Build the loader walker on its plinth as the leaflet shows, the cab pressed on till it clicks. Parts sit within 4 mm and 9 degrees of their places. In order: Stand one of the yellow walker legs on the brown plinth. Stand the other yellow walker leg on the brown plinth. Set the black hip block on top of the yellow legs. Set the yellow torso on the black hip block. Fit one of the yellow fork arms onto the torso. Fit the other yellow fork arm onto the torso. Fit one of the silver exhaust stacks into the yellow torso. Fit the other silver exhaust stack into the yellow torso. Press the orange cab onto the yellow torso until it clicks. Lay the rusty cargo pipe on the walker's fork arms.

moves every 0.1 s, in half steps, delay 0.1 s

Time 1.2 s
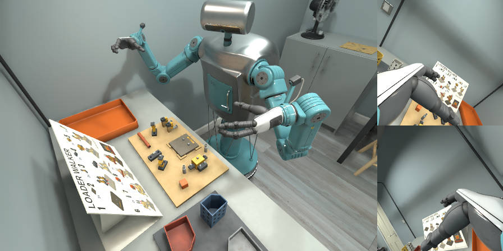C543 R428575461550509414418473450096t515488623i521606624m504606625e448645533 L525588354415516550550496587096t515512623i521394624m504394625e595647373

hold
B502504501
B508514502
B516528504
B522540506
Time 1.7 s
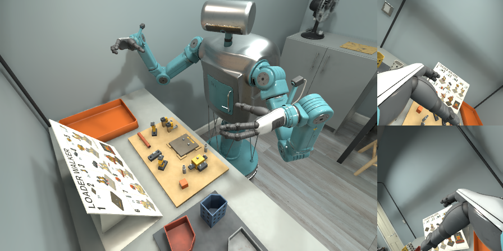C543 R429575454550509414418473449096t515488623i521606624m504606625e448645525 L526587348414517549549496587096t515512623i521394624m504394625e596647367

B525546508
B526548508
B525545507
B521537505
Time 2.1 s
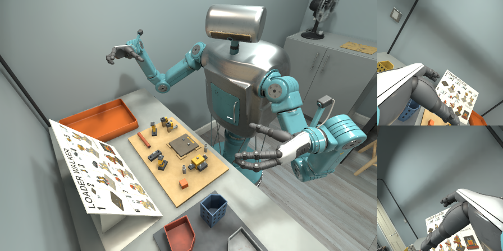C543 R433575426552509415419473447096t515488623i521606624m504606625e451645499 L533588323413516547547496588096t515512623i521394624m504394625e602647344

B514525504
B506511502
hold
hold
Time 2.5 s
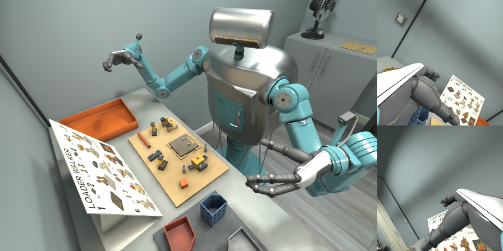C543 R434575417553509416420473447096t515488623i521606624m504606625e451645490 L535588315413516546546496588096t515512623i521394624m504394625e604647336

hold
hold
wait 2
R500498500 L500498500
R503488501e500486515 L503488501e511486503
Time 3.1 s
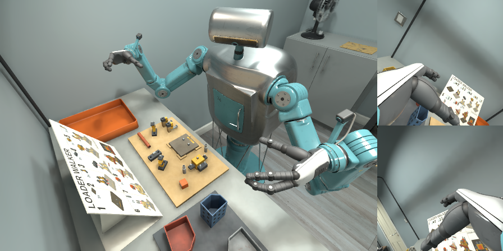C543 R434575418553509416420473447096t515488623i521606624m504606625e451645491 L535588315413516546546496589096t515512623i521394624m504394625e604647337

R503474503e503468524 L503474501e523470505
R503460503e507454527 L503462503e526456509
R503452501e505444523 L503454501498500501500e525448507
R500444500500500500500e502438520 L500444500e523440501
